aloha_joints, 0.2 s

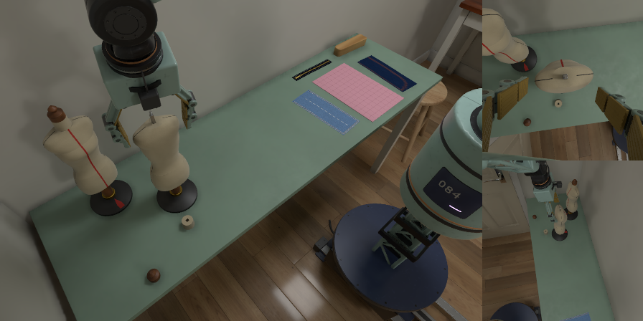R joints 34 40 96 -21 41 -93, 679 -538 340, -6 -24 -97, -96 26 -1, 133. Torso joints 221. Camera 838 -38 858, -39 -47 -80, -77 64 0
[0.599, 0.701, 1.678, -0.363, 0.708, -1.631, 0.76, 0.221]

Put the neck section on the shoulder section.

[0.543, 0.711, 1.729, -0.467, 0.667, -1.490, 0.76, 0.221]
